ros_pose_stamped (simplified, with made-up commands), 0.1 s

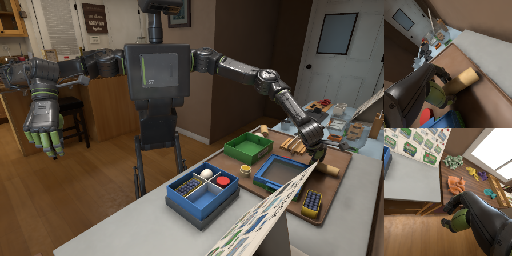R 442 -345 219, -7 0 -100, 100 1 -7, 17, tips 15 31 125, 24 63 125, 6 63 125, -10 41 66, -21 39 60. L 481 574 29, -6 13 -99, 46 -88 -14, 35, tips 15 -20 124, 24 -71 125, 6 -71 125, -10 -40 65, -21 -39 59. Base. Camera 1046 -131 512, -88 26 -40, 28 96 0
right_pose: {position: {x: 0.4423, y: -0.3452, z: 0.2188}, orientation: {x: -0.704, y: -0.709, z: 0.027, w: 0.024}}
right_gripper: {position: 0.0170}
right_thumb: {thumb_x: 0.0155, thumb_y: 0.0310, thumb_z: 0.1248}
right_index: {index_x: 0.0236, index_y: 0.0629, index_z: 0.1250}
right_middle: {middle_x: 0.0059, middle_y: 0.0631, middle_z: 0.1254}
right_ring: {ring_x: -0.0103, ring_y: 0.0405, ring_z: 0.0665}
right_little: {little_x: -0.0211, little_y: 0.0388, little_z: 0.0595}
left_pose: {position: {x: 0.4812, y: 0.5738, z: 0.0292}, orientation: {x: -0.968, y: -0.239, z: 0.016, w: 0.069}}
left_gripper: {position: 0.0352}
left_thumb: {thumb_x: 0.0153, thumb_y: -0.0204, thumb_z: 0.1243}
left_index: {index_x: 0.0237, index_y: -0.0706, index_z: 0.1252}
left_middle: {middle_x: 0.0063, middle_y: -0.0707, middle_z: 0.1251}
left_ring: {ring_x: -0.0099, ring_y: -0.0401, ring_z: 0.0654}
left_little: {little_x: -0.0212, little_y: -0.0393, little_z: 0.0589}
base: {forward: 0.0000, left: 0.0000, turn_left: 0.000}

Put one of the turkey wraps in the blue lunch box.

right_pose: {position: {x: 0.4424, y: -0.3451, z: 0.2188}, orientation: {x: -0.704, y: -0.709, z: 0.027, w: 0.024}}
right_middle: {middle_x: 0.0059, middle_y: 0.0634, middle_z: 0.1248}
right_ring: {ring_x: -0.0103, ring_y: 0.0405, ring_z: 0.0659}
right_little: {little_x: -0.0211, little_y: 0.0389, little_z: 0.0591}
left_pose: {position: {x: 0.4811, y: 0.5733, z: 0.0319}, orientation: {x: -0.969, y: -0.239, z: 0.016, w: 0.069}}
left_gripper: {position: 0.0176}
left_thumb: {thumb_x: 0.0164, thumb_y: -0.0337, thumb_z: 0.1216}
left_index: {index_x: 0.0229, index_y: -0.0653, index_z: 0.1237}
left_middle: {middle_x: 0.0063, middle_y: -0.0654, middle_z: 0.1235}
left_ring: {ring_x: -0.0099, ring_y: -0.0401, ring_z: 0.0629}
left_little: {little_x: -0.0202, little_y: -0.0393, little_z: 0.0559}
